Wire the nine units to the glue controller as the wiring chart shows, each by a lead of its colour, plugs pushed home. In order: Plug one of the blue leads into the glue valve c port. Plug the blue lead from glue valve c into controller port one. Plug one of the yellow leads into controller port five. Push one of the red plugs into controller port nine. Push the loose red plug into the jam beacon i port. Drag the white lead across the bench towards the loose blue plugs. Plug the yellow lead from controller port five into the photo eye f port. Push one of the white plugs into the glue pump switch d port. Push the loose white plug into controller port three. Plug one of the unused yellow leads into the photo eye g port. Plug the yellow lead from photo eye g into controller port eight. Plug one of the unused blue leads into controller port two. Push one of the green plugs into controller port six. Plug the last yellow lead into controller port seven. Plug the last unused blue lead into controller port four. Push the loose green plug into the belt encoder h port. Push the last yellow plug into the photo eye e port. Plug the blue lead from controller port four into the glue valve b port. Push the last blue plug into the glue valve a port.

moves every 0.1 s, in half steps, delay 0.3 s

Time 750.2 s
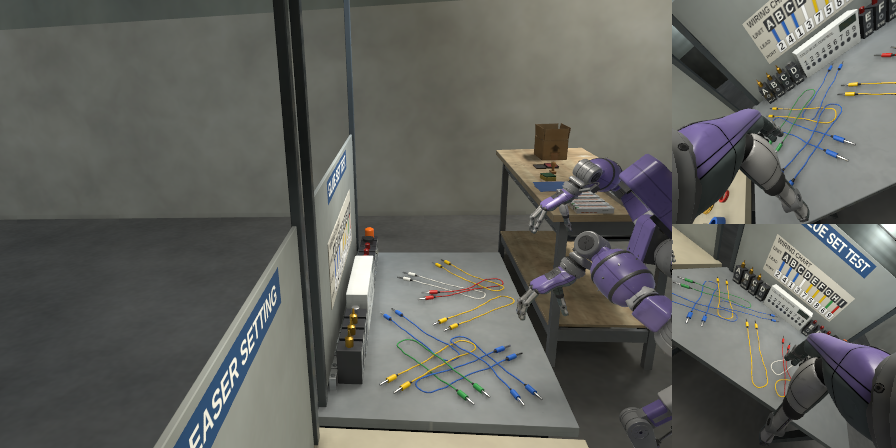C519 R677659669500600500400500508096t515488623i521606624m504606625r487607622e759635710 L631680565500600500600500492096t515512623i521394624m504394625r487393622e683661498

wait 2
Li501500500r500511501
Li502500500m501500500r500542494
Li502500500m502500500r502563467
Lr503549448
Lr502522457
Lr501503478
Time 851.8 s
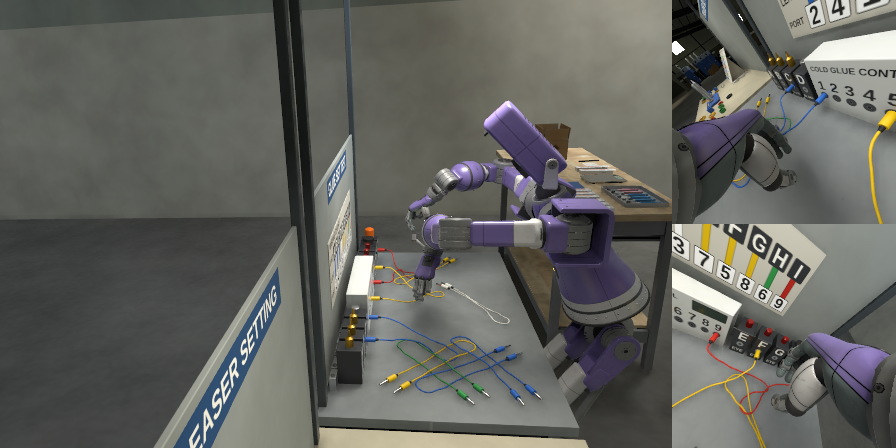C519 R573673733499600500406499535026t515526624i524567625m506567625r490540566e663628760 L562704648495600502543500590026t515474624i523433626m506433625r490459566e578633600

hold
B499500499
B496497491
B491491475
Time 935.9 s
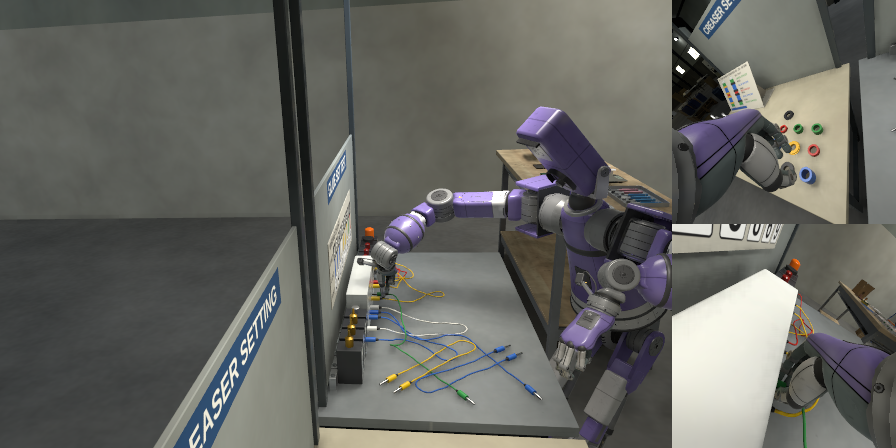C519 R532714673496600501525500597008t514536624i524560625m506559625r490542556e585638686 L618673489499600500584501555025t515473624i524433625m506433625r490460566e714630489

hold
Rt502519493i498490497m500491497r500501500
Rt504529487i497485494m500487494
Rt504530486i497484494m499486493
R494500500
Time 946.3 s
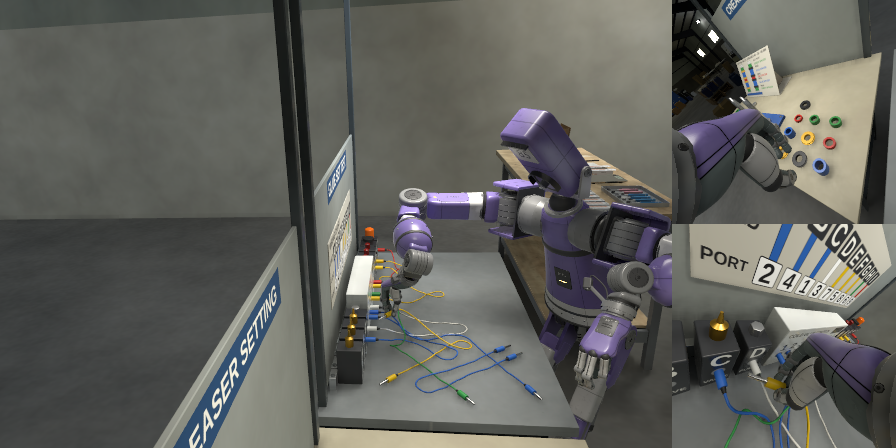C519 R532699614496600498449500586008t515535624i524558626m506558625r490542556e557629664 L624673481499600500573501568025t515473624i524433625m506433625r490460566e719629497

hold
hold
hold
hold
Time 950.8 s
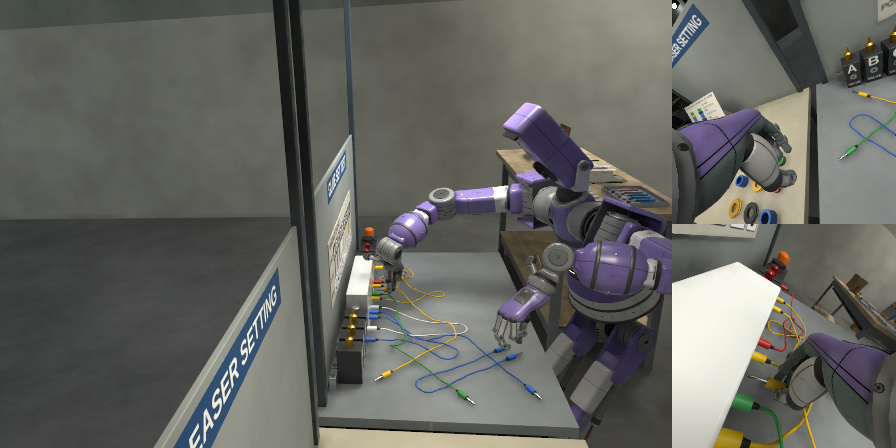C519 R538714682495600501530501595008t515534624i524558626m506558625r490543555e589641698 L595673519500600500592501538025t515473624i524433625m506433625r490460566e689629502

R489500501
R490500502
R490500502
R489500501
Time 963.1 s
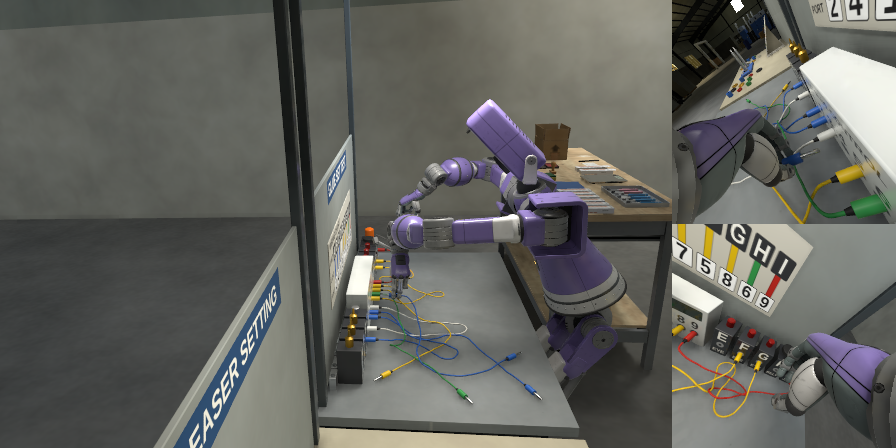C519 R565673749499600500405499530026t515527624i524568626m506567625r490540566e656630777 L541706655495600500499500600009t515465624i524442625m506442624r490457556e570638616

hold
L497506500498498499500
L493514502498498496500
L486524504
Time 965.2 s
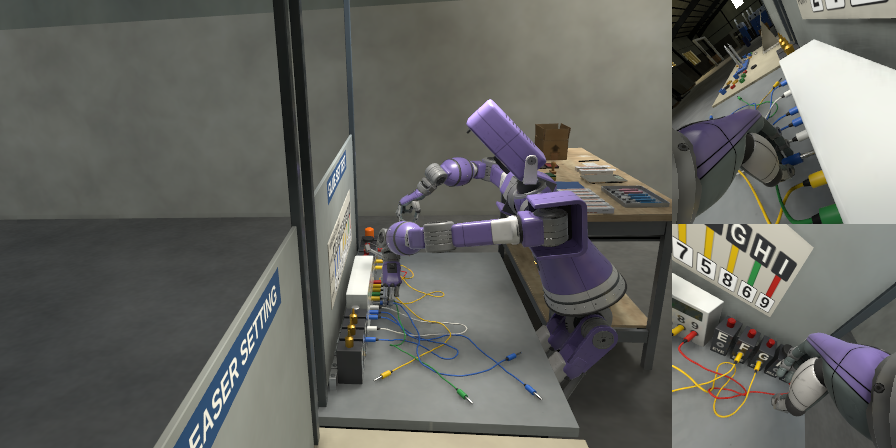C519 R565673749499600500405499530026t515527624i524568626m506567625r490540566e656629777 L533714656494600501497499600009t515465624i524442625m506442624r490457556e571643621

L489500501e502508507
L489500501e502508507
L489500501e502510510
L487498502e505508510
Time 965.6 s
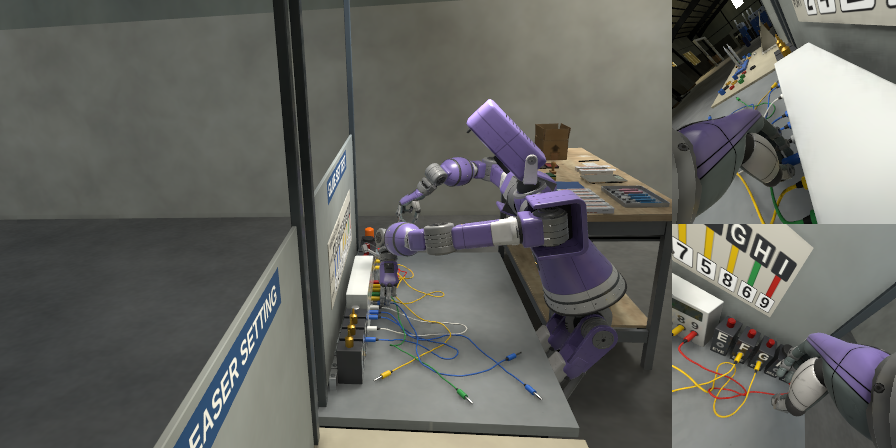C519 R565673749499600500405499530026t515527624i524568626m506567625r490540566e656629777 L531714657494600501497499600009t516465624i524441625m506442624r490457556e572645623

L487500502e504508511
L490502502499500502500
hold
hold
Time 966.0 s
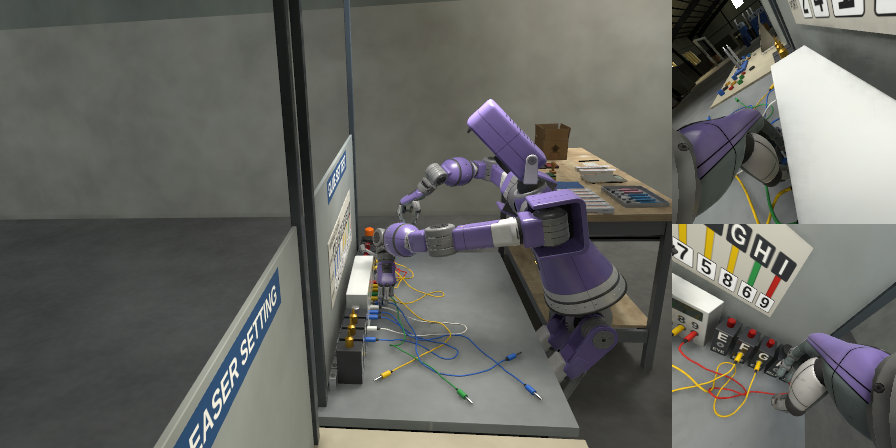C519 R565673749499600500405499530026t515527624i524568626m506567625r490540566e656629777 L529714657494600501497499600009t515465624i524441625m506442624r490457556e573647624

Lt503485495i498508497m499507497
Lt504476490i498513495m499511495r500500501
Lt505473488i497514494m499513494
Lt505472488i497515494
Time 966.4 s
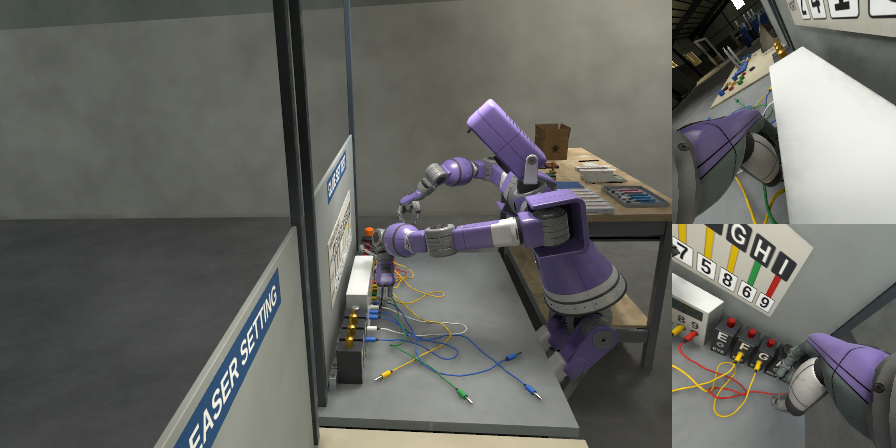C519 R565673749499600500405499530026t515527624i524568626m506567625r490540566e656629777 L528714657494600500497500600009t515465624i524441625m506442624r490457556e574648625

L494498500t505473488r500499499
L493498502
L490498502
L485498503
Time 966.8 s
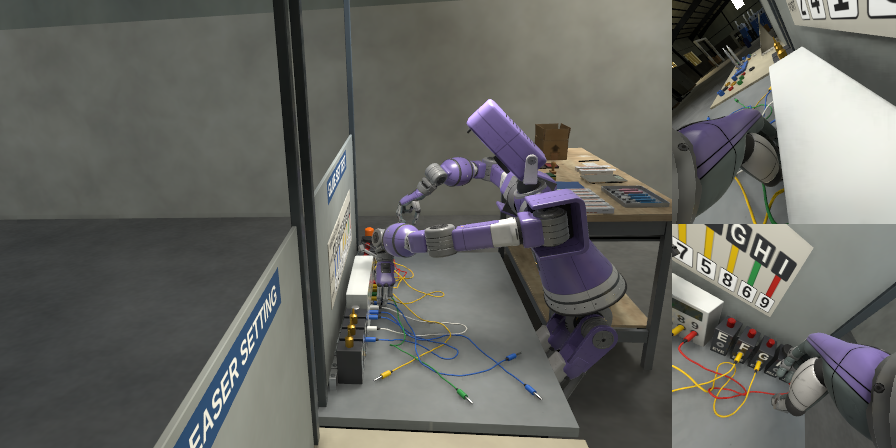C519 R565673749499600500405499530026t515527624i524568626m506567625r490540566e656629777 L528714657494600500497500600007t515464624i523442625m505442624r490457557e574648625

L482498503
L480498504
L478498505
L479500503
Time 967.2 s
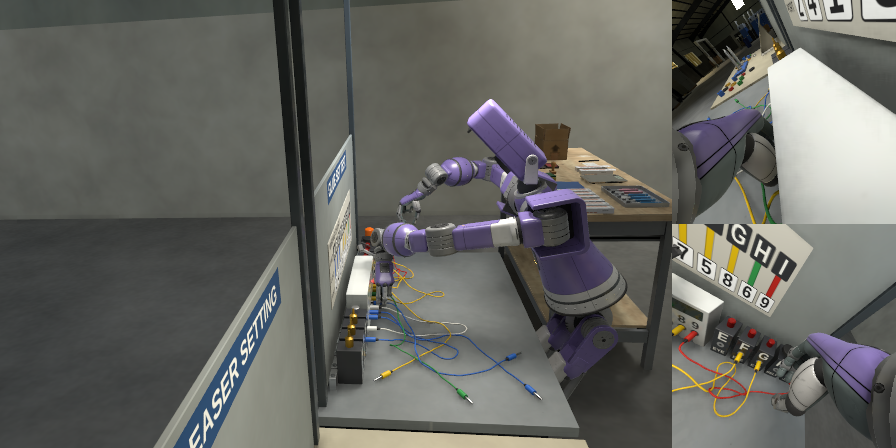C519 R565673749499600500405499530026t515527624i524568626m506567625r490540566e656629777 L527714658495600500497500600007t514464623i523441625m505442625r490456555e574648627

L480498504t506474489i498517493
L483498504
L482498503t505473488i498515494
hold
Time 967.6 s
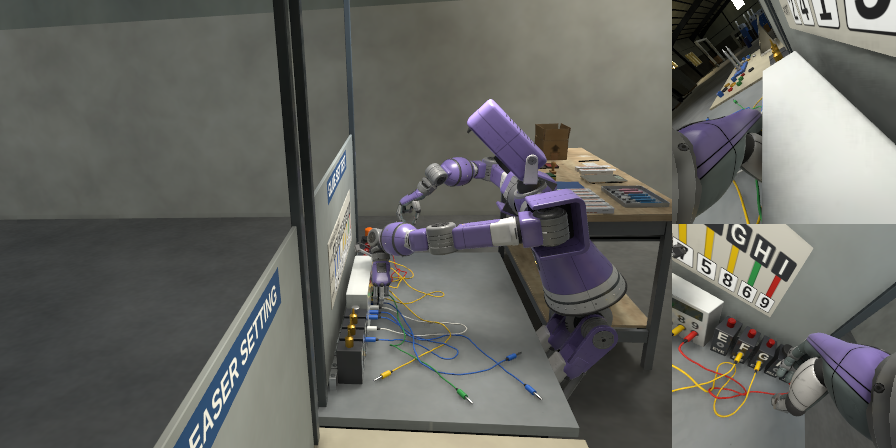C519 R565673749499600500405499530026t515527624i524568626m506567625r490540566e656629777 L525714658495600500497500600007t514464623i523441625m505442625r490456555e575648630

hold
L489500501
L494500500
L497500500
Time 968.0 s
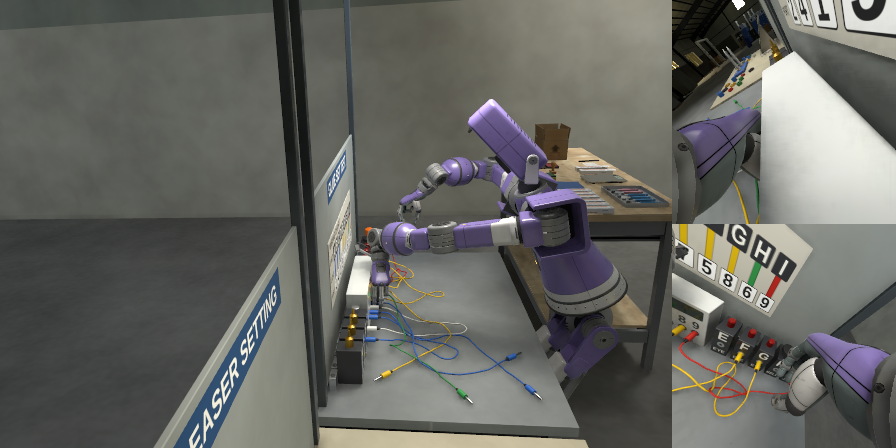C519 R565672749499600501405499530026t515527624i524568626m506567625r490540566e656629777 L524714658495600500497500600007t513463623i524441625m504441625r490456555e576648632

L497500500
hold
hold
L497498500t503482493i498510497m500509496
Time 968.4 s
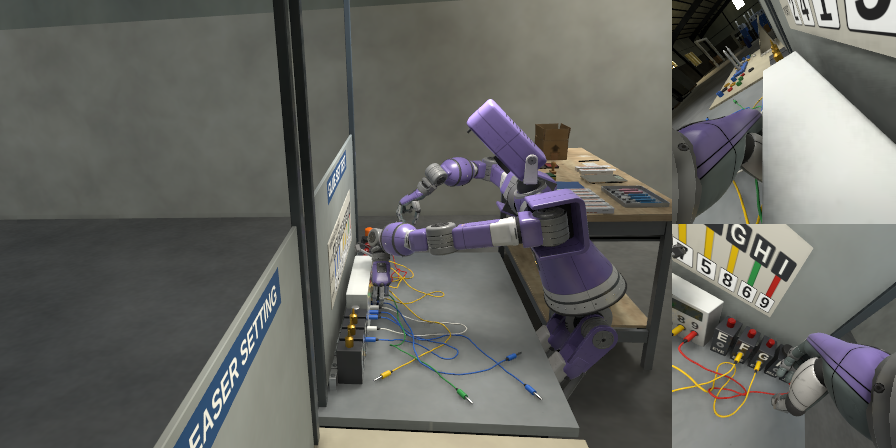C519 R565673749499600500405499530026t515527624i524568626m506567625r490540566e656629777 L525714658494600500497500600007t514463623i524441625m505441625r490456555e575648630

R498502499 L497496500t501496499i499502499m500502499
R496504486 L500488500t500501500i500499500m500499500
R492510469 L505478497t500501500i500499500m500499500
R484520442500498500500 L514462483501508498500t500502500i500498500m500498500
R476530414 L521450466501516498500t500504500i500497500m500497500r500501503
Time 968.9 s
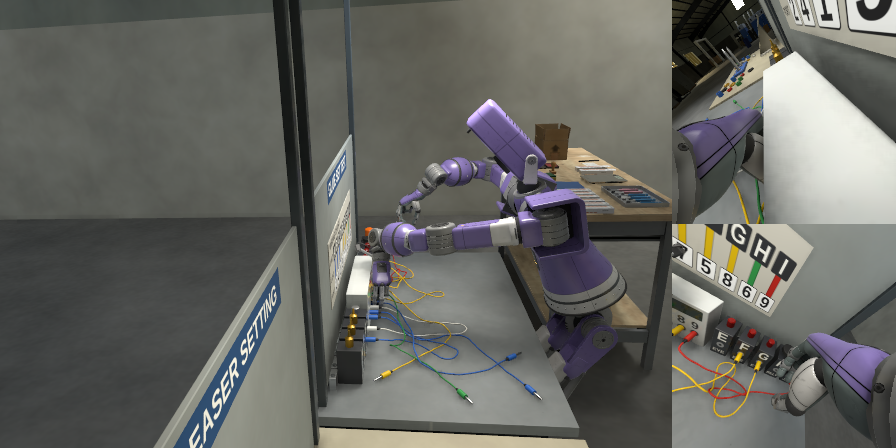C519 R565673749499600500405499530026t515527624i524568626m506567625r490540566e656629777 L525714658494600500497500600008t514464624i525440626m505441625r490456555e575648630

R469534395497498500500 L522446437500532497500t501509501i500493500m501493500r500503506e474456383
R468538383497496500500 L522448413500546497500i499495500r500503506e481438365
R468542378499496502500 L521450392500556497500r500502506e497412353
R466544374499496502500e377490444 L523452378498564496500r500500505e519410340
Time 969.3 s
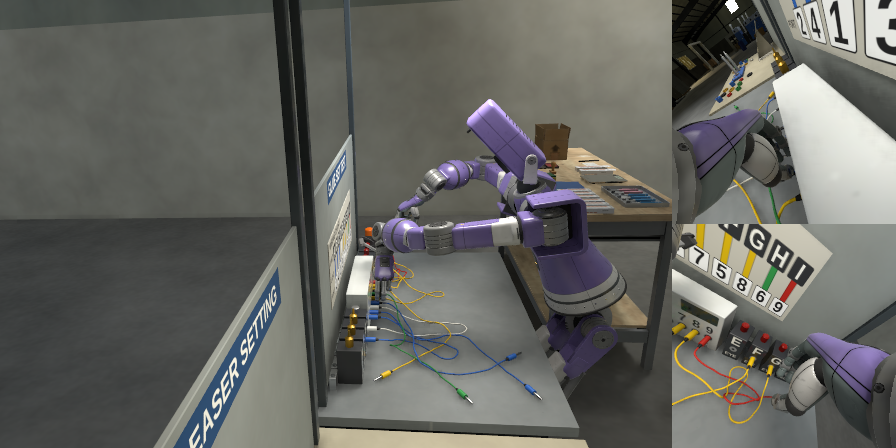C519 R561677737500600500404499529026t515527624i524568626m506567625r490540566e646627776 L527706654494600501503499600012t514466624i524438626m505438625r490457556e571644618

R466542376497498500500e381498433 L525454372497568495500r500500503e541430338
R466542376497498500500e388508422 L525452372497568495500r500500502e565450335
R468540378496496502500e398516413 L524450376498566496500e589474337
R468542375e406524407 L524450376498566496500
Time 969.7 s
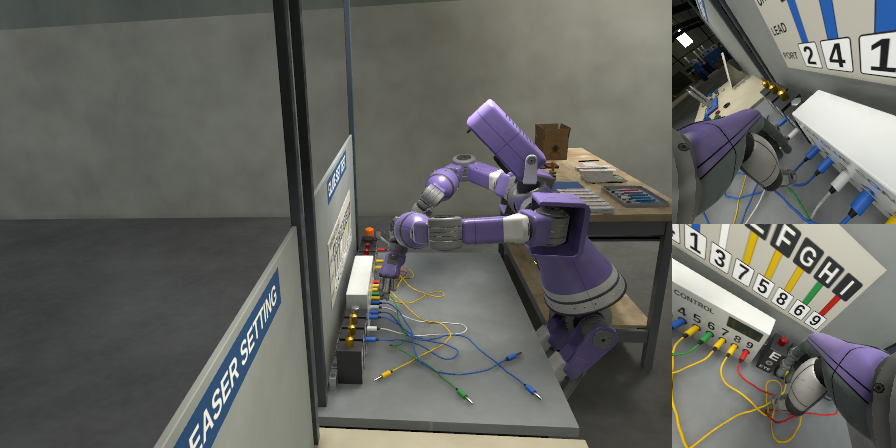C519 R554686711499600499404499526026t515527624i524568626m506567625r490540566e621624767 L532695633495600503543500590025t515473624i524433626m506433625r490460564e570627587

R465540375499496502500e415530396 L526452375497568497500
R466538379499496502500e431530396 L522454379497566497500
R471538389497496500500e447530405 L520456388498560499500
R474534404e461528414 L519462401497552500500
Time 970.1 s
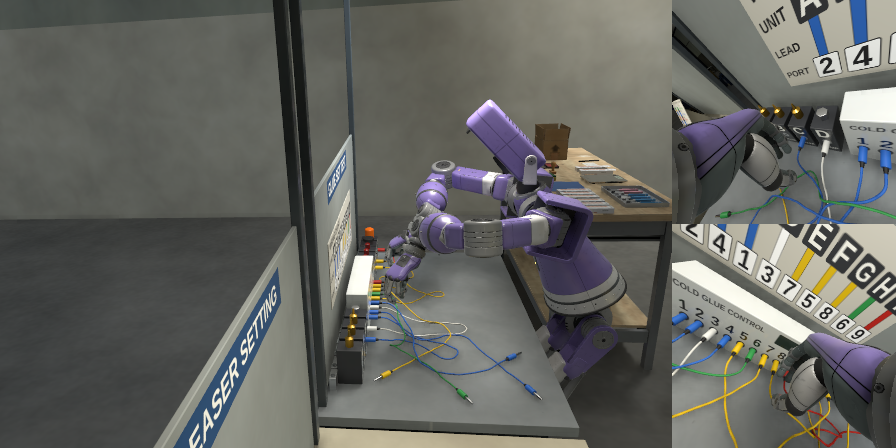C519 R547695684499600497403500525026t515527624i524568626m506567625r490540566e597627748 L537684605499600502582500558025t515474624i523433626m506432625r490460566e589620551

R482522435497498503500e477520438 L514474431497538500500
R488514461 L507484458498522499500
R493506484 L503492481498510499500
L501498496
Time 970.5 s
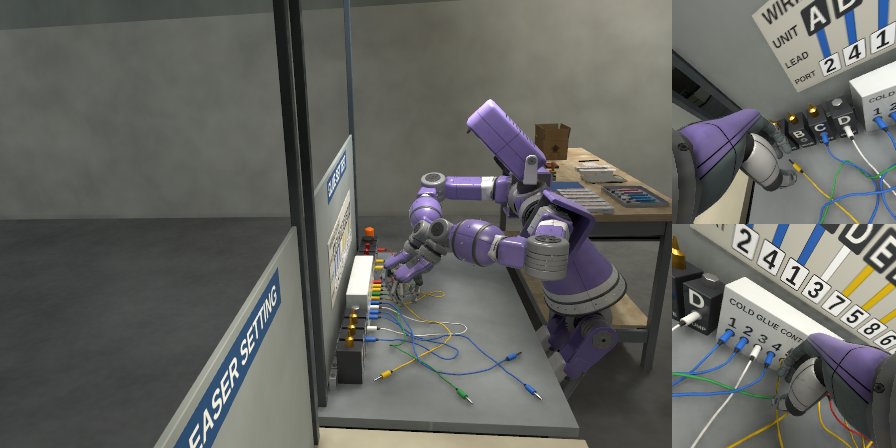C519 R540703659500600496403501522026t515527624i524568626m506567625r490540566e585634726 L542675581500600501599500516025t515474624i523433626m506432625r490460566e619626530

L500500500500500500500
hold
B500501501
B498504507
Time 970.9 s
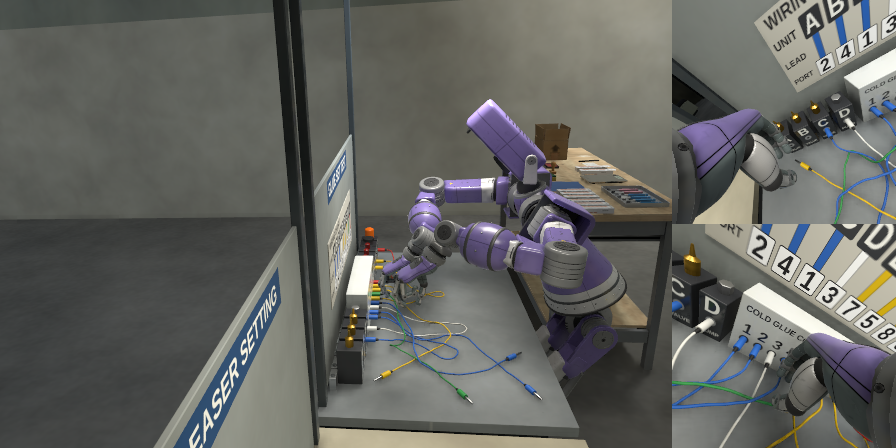C519 R539705654499600495402500522026t515527624i524568626m506567625r490540566e583635721 L543673576500600500600500506025t515474624i523433626m506432625r490460566e625629528

B494509517
B489515529
B484521542
B481525551
B478529558
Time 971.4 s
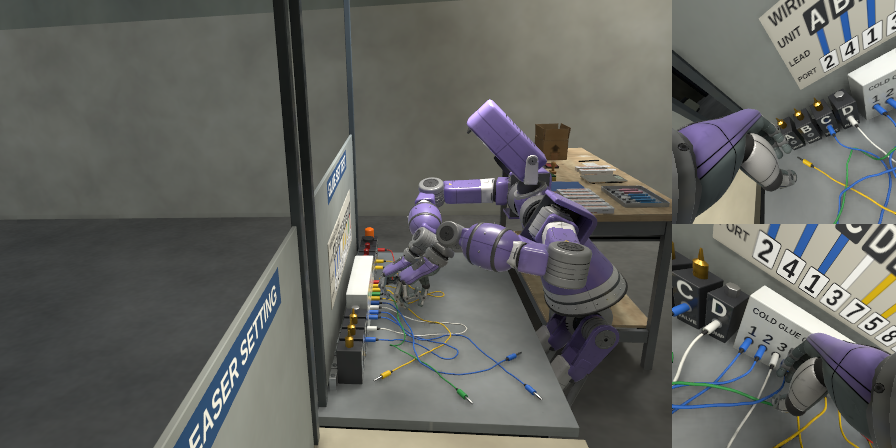C519 R539705650499600495402500519026t515527624i524568626m506567625r490540566e583635718 L545673572500600500600500508025t515474624i523433626m506432625r490460566e629629525

B476532562
B474534567
B475533566
B476532565
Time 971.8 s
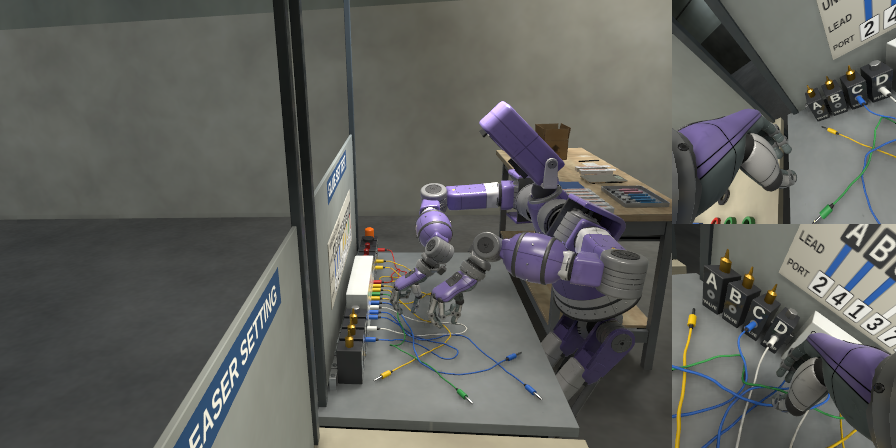C519 R548705619500600495400500505026t515527624i524568626m506567625r490540566e580635693 L565673543500600500597500523025t515474624i523433626m506432625r490460566e654629509

B478529560
B480525552
B484522543
B488517533
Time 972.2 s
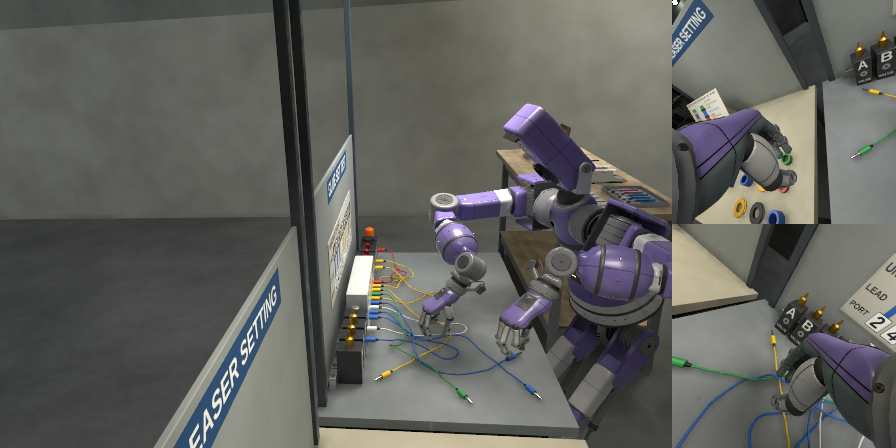C519 R566705580501600495401500484026t515527624i524568626m506567625r490540566e583635659 L599673508500600500591500542025t515474624i523433626m506432625r490460566e693629494

B492511522
B497504509
hold
L496500502
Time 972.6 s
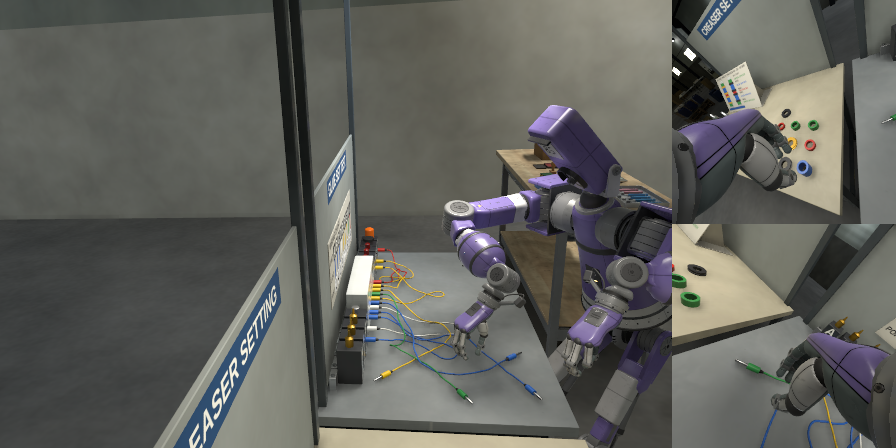C519 R583705556501600495404500471026t515527624i524568626m506567625r490540566e589635637 L625673490500600500584500554025t515474624i523433626m506432625r490460566e720629489

hold
hold
hold
hold
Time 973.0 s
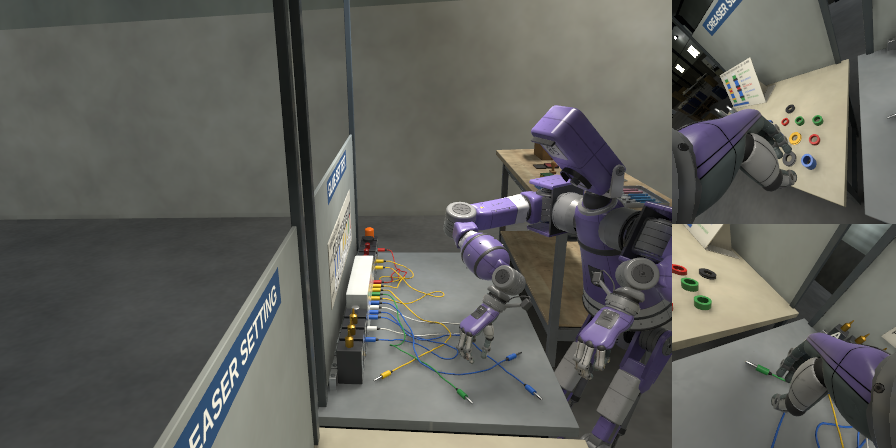C519 R585705554501600495405500470026t515527624i524568626m506567625r490540566e590635635 L628673489500600500583500555025t515474624i523433626m506432625r490460566e723629488

hold
R490500497
R478502492
R459508486
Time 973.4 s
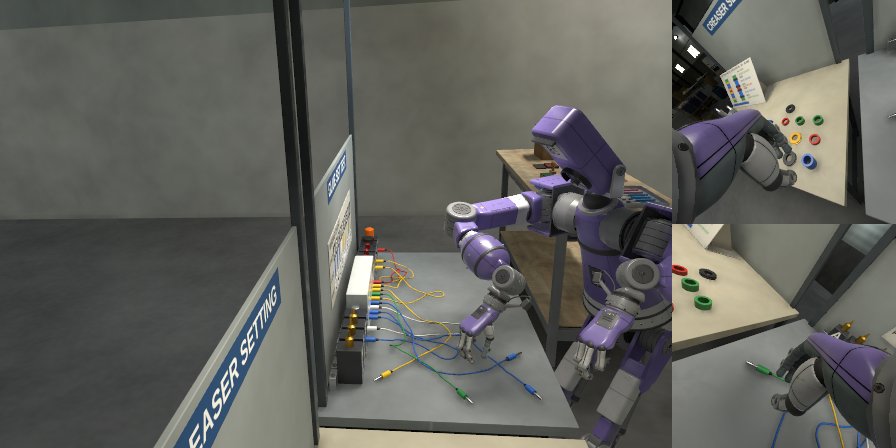C519 R585705554501600495405500470026t515527624i524568626m506567625r490540566e590635635 L628673488500600500583500555025t515474624i523433626m506432625r490460566e723629488

R443514480500502500500
R445522482
R455528485e505514485
R475532492e505514488
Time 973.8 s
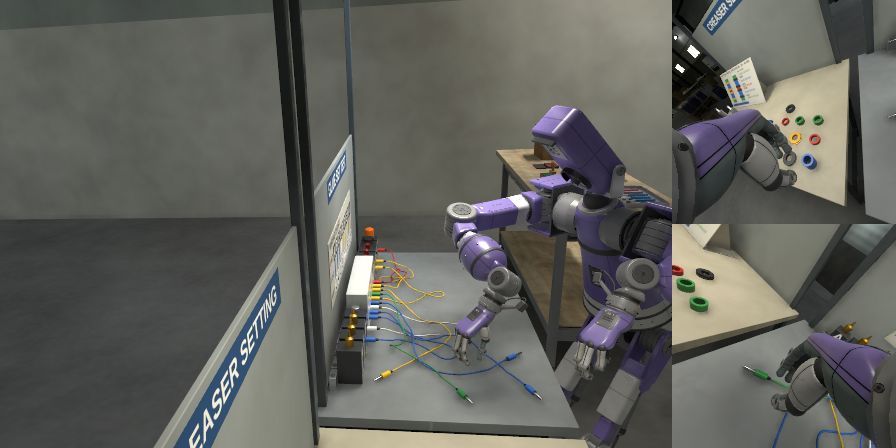C519 R580706552501600495405500470026t515527624i524568626m506567625r490540566e590636634 L628673488500600500583500555025t515474624i523433626m506432625r490460566e723629488

R488532495e504516493
R497524500
R500514500
R500506500
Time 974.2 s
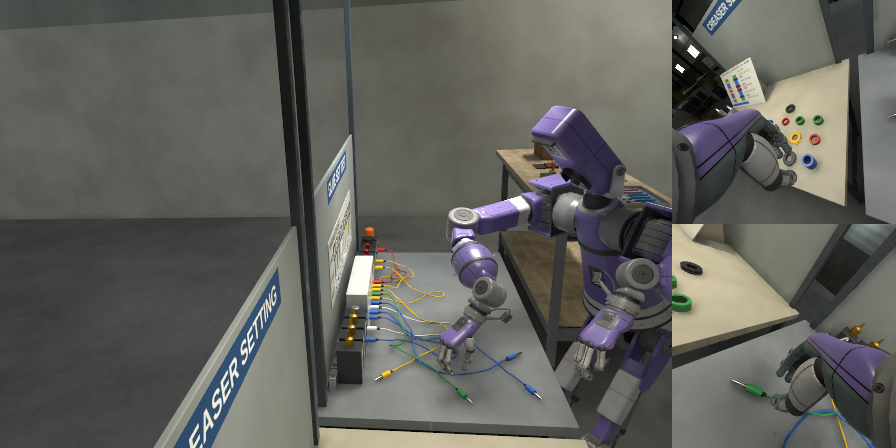C519 R571712549502600495404500471026t515527624i524568626m506567625r490540566e591640631 L628673488500600500583500555025t515474624i523433626m506432625r490460566e723629488

hold
hold
hold
hold
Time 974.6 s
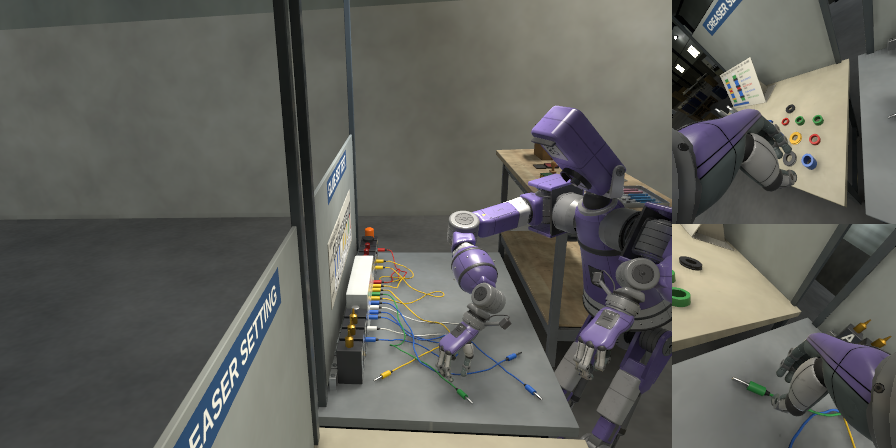C519 R570715549501600495404500471026t515527624i524568626m506567625r490540566e591642630 L628673488500600500583500555025t515474624i523433626m506432625r490460566e723629488

R505514488
R508530478501502498500
R510538479
R506536487t500501500i500497500m500498500
R502526494t500504500i500495500m500496500
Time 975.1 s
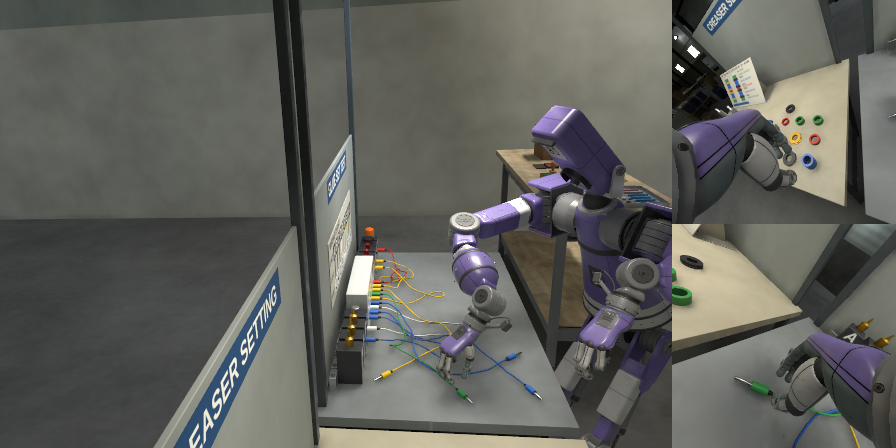C519 R571718547502600495404500471026t515527624i524568626m506567625r490540566e592643629 L628673488500600500583500555025t515474624i523433626m506432625r490460566e723629488

R501516498i500494500m500496500
R500508500t500503500i500494500m500496500
R500506500t500503500i500494499m500496500
Rt500503500i500494499m500496500
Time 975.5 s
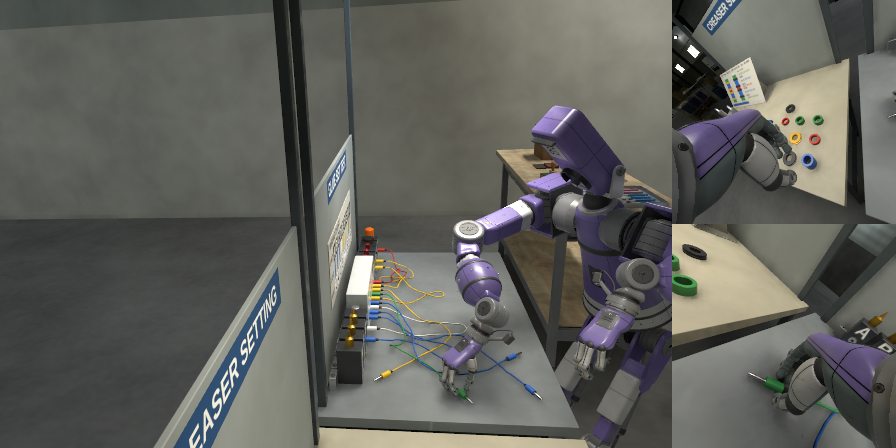C519 R572724545502600496404501471020t515529624i524564626m506565625r490540566e594648625 L628673488500600500583500555025t515474624i523433626m506432625r490460566e723629488

Rt500503500i500495500m500496500
Rt500498500i500501500m500496500
Rm500496500
Rm500495500
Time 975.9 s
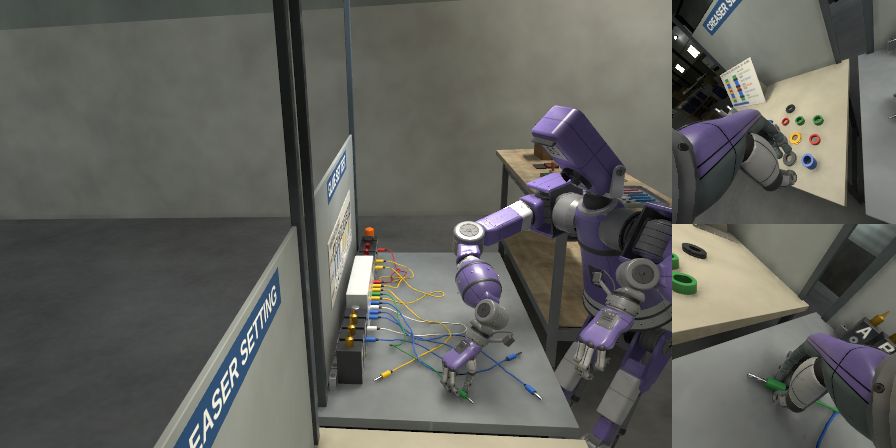C519 R572725545502600495404500471012t515532624i524558625m506560625r490540566e594649625 L628673488500600500583500555025t515474624i523433626m506432625r490460566e723629488

Rt501505499i499497499m500500499
Rt501511498i499494499m500498499r500501498
Rt501516496i499492498m500496497r500500497
R501498498i499493498r500500497
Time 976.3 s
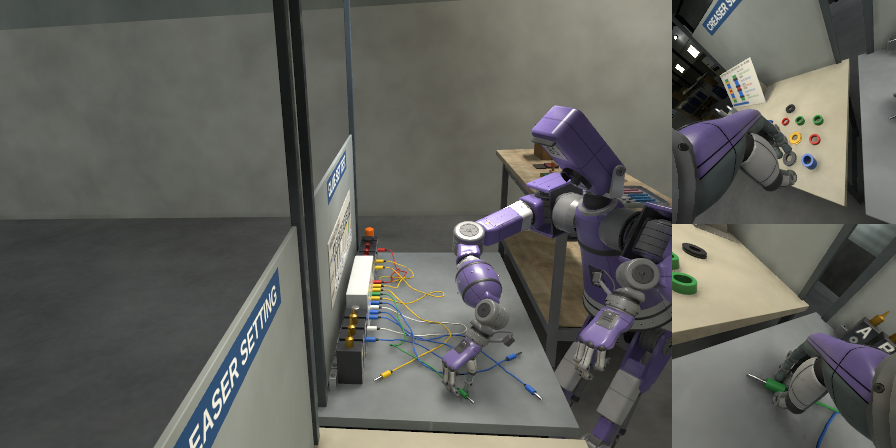C519 R572725545502600495404500471013t515529624i524559625m506555625r490540566e594649625 L628673488500600500583500555025t515474624i523433626m506432625r490460566e723629488

R510490498i498492497m499494497r500500497
R524480494r500500497e498482496
R540466490r500500497
R558456484
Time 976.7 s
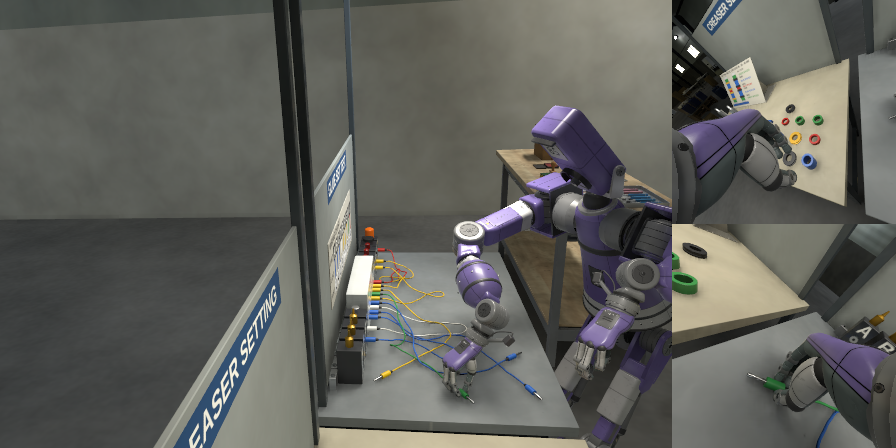C519 R572725545502600496404501471009t515533624i524557625m507556624r490540563e594649625 L628673488500600500583500555025t515474624i523433626m506432625r490460566e723629488

R568452482r500501497
R570454483
R572462483e511480472
R574474482m500495498r500501498e515484468
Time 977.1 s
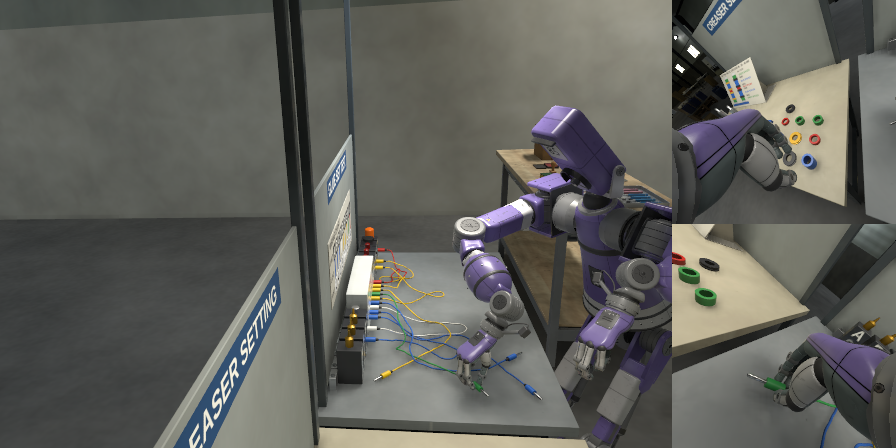C519 R582717542502600495404500471008t515533624i523557625m506556624r490540560e594645623 L628673488500600500583500555025t515474624i523433626m506432625r490460566e723629488

R568486482e516494466
R564496484
R549500489
R532500493e510514488
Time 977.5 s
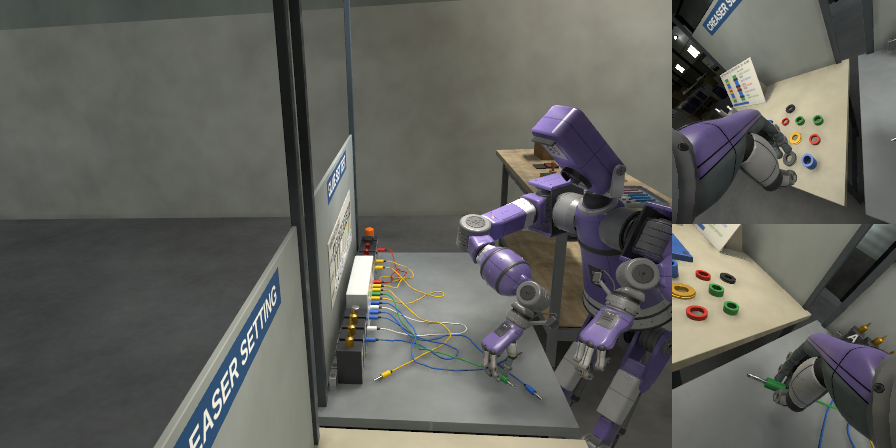C519 R598710539502600495404500471008t515533624i523557625m506556624r490542557e596641618 L628673488500600500583500555025t515474624i523433626m506432625r490460566e723628488

R515500495
hold
R500502500
hold
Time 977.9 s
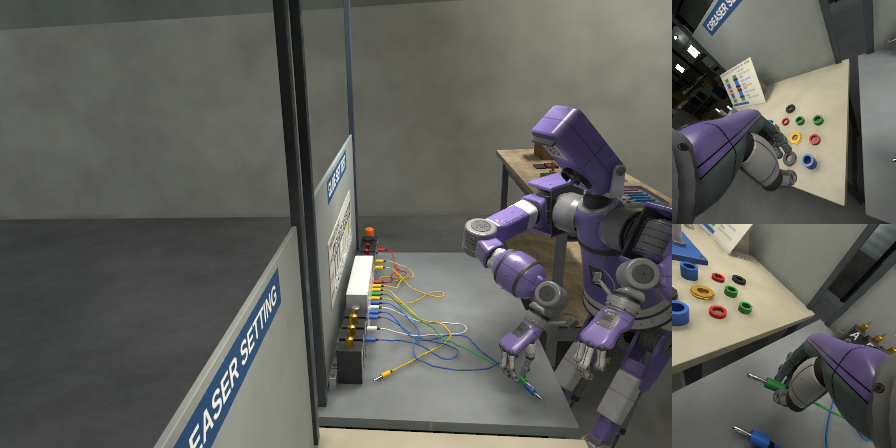C519 R607709536502600495404500471008t515533624i523557625m506556625r490542556e599642613 L628673488500600500583500555025t515474624i523433626m506432625r490460566e723629488

hold
hold
hold
hold
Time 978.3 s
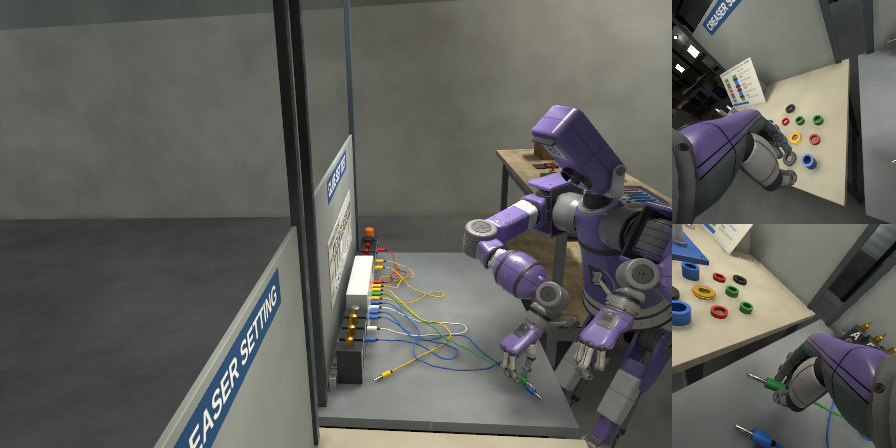C519 R608709536502600495404501471008t514533624i523557625m506556625r490542556e600643612 L628673488500600500583500555025t515474624i523433626m506432625r490460566e723629488

hold
hold
hold
hold
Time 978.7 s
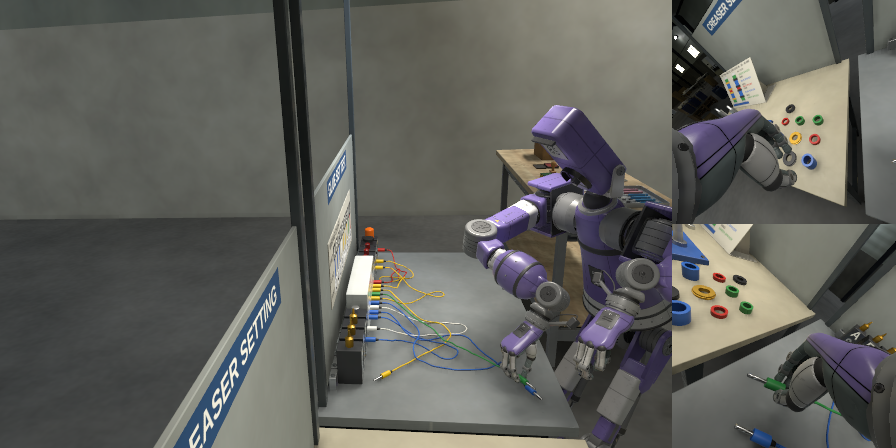C519 R608710536502600495404501471008t514533624i523557625m506556625r490542556e600643612 L628673488500600500583500555025t515474624i523433626m506432625r490460566e723629488

hold
hold
hold
hold
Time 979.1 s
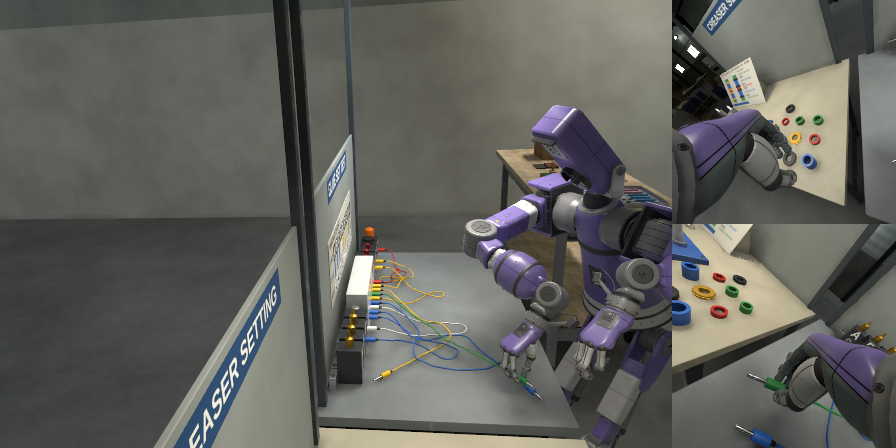C519 R607709536502600495404501471008t515533624i523557625m506556625r490542556e600643612 L628673488500600500583500555025t515474624i523433626m506432625r490460566e723629488

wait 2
R495496512
R488490526
R476482553
R466476576
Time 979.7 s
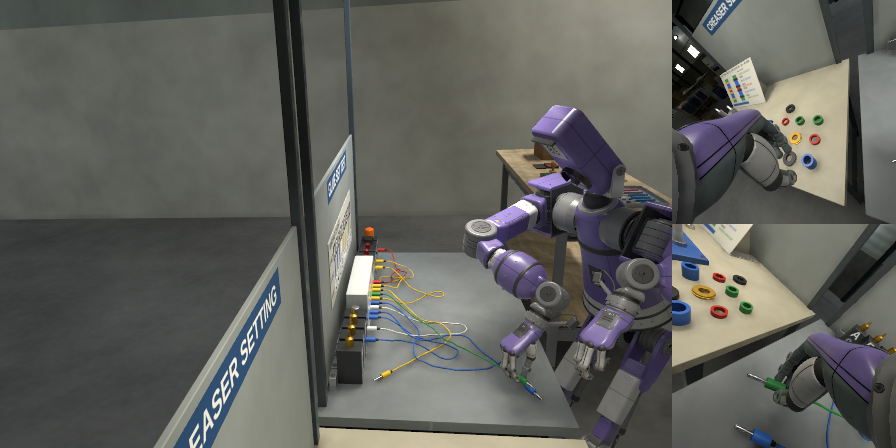C519 R607709536502600495404501471008t515533624i523557625m506556625r490542556e600643612 L628673488500600500583500555025t515474624i523433626m506432625r490460566e723629488

R457468600502502501500e459468594
R453464610e464460606
R450462617503502500500e471464623
R451462613e484466623
